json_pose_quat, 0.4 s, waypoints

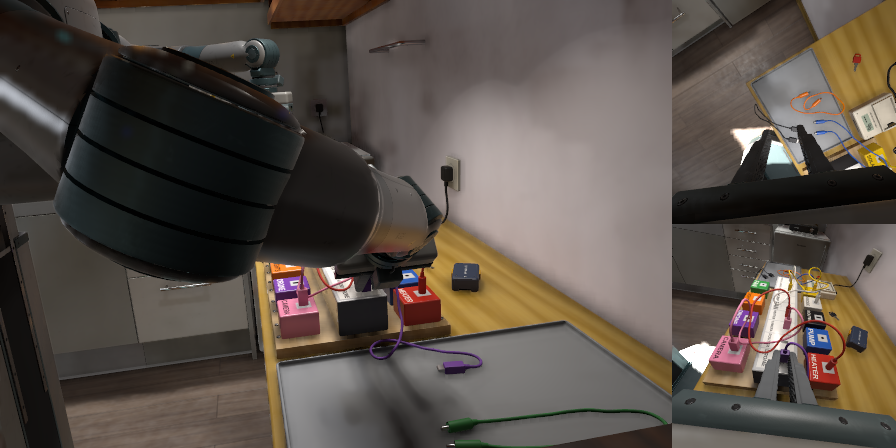R 498 -123 98, 2 80 -60, 100 -1 1, 14. L 397 491 213, 0 0 -100, 94 -35 -1, 46. Base. Camera 334 -862 400, 16 95 -26, 98 -18 -6
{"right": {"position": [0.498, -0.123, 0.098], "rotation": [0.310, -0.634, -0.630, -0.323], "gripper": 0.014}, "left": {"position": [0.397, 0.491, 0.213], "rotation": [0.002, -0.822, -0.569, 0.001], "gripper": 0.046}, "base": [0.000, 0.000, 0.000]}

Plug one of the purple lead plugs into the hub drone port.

{"right": {"position": [0.498, -0.122, 0.090], "rotation": [0.308, -0.637, -0.631, -0.318], "gripper": 0.000}}
